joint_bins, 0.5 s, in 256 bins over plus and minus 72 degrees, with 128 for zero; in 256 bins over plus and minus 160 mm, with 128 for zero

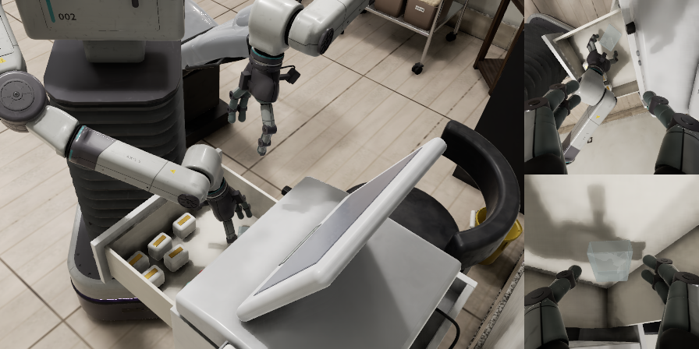R joints 60 -15 -100 53 -116 46 83, 371 302 697, 7 41 -91, -99 16 0, 86, tips 0 -52 145, 12 51 146, -12 51 146. L joints -7 98 14 127 -81 76 60, 383 302 1034, 12 -15 -98, 93 37 5, 90, tips 0 54 145, 12 -53 146, -12 -53 146. Torso joints 273. Camera 1142 204 1724, -68 12 -73, 10 99 7

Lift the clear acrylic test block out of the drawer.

121 122 128 112 130 122 117 173 128 128 128 128 128 128 128 128 128 128 128 128 128 128 128 128 182 128 128 128 128 128 128 128 128 128 128
